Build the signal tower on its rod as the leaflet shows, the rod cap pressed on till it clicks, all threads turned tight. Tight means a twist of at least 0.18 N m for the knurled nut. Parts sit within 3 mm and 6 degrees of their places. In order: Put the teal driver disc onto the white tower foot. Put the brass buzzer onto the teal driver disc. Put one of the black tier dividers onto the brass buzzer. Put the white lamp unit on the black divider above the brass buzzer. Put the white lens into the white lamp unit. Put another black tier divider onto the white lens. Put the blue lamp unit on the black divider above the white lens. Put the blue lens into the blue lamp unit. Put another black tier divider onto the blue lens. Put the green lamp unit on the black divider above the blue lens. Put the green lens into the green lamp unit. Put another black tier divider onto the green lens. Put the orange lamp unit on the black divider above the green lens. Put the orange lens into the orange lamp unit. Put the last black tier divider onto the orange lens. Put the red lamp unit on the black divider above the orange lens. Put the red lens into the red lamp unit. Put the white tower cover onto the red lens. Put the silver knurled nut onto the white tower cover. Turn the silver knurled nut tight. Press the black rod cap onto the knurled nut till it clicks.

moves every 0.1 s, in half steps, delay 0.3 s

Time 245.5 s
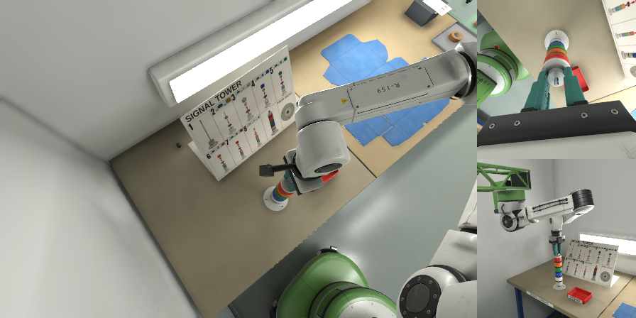C570 R538653288500600500478500598026e613564307

R500498500500606500500
R500498500500606500500
R500498500500606500500
R500498500500606500500
R500498500500606500500
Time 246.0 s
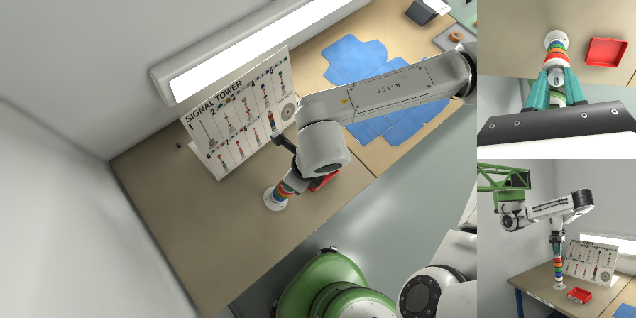C570 R538653288500600500568500574026e613564307

R500498500500606500500
R500498500500606500500
R500498500501582498500
R500498500501542498500
R500498500
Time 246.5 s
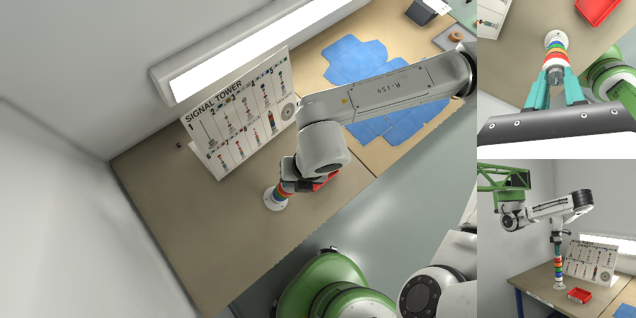C570 R538653288500600500599500486026e613564307

hold
hold
R500498500500532500500
R500498500502556501500
R500498500502544501500
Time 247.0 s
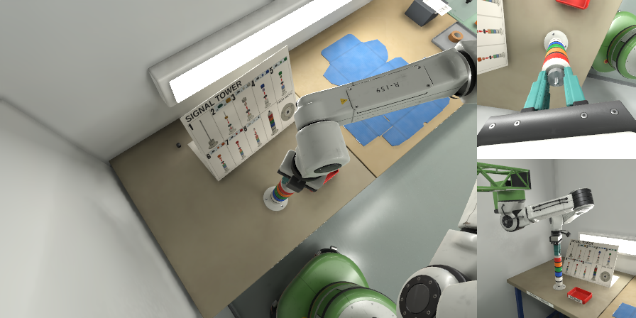C570 R538653288501600500588499452027e612563307

R500498500500518500500
hold
hold
R500498500500500500515
hold
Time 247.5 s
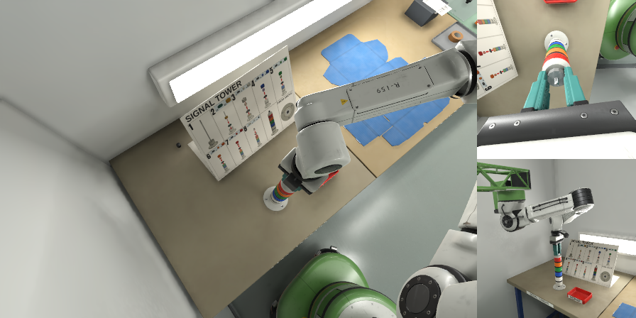C570 R538653288500600500572500431027e612563307

hold
hold
hold
hold
hold
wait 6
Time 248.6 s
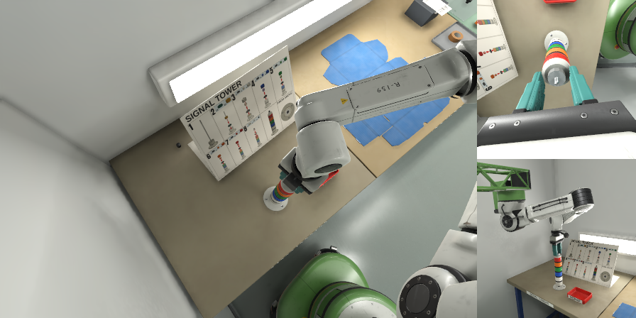C570 R538653288500600500572500430042e612563307

hold
R500500500
hold
R500502500
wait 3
R492488493501498498500
R479478489503496497500
R450474492506490496500
R427480499509484492500
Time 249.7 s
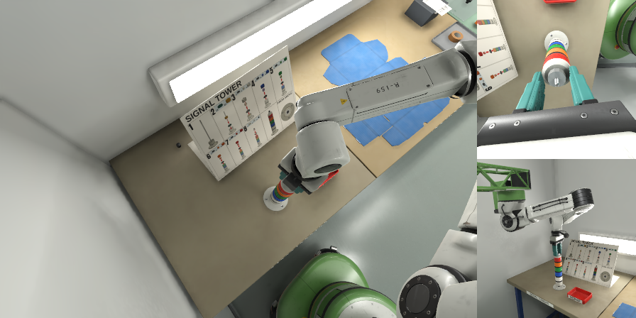C570 R538653289500600500572500430042e612563307

R410498510511480491500
R404514523513480492500
R403528531513480492500
R406536534513482492500
R408540537513482492500
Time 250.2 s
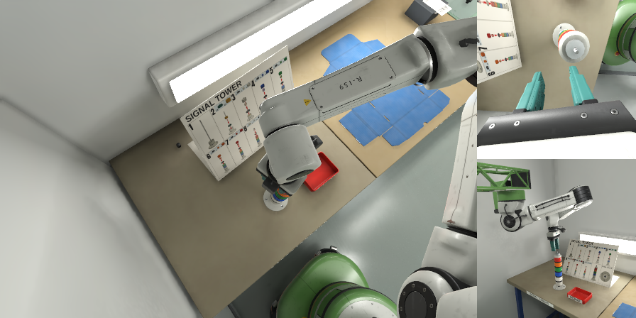C570 R523649288505600507579500439042e591560314

R409542539513480492489
R411544540515478494500
R412544542516476495500
R412544542519474494500
R412546542521472494500
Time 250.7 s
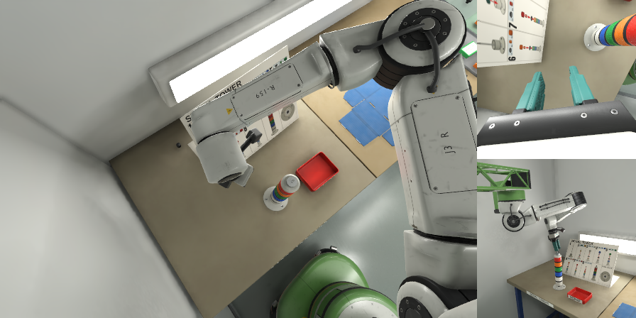C570 R498658297511597520588499453042e560567317

R416546542523470495500
R420544543525470496500
R423546542524470498500
R427546543523470499500
R432550547523470499500
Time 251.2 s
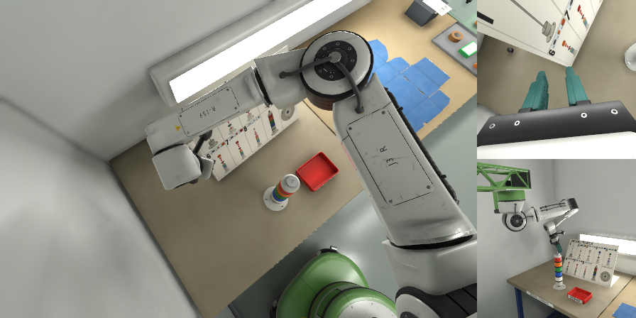C570 R475670308510592538597499476031e536575312

R433552549523470501500
R437558555523470501500
R446562560522472503500
R463562559518476504500
R482556555515480505500
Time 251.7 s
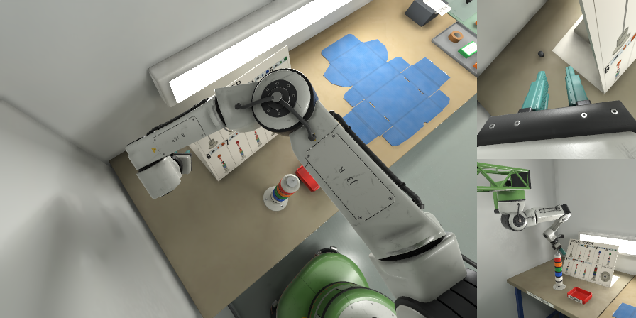C570 R456684320499581558600500502031e520586304

R496542543509486503500
R501526528506492502500
R504512514
R503504505
hold
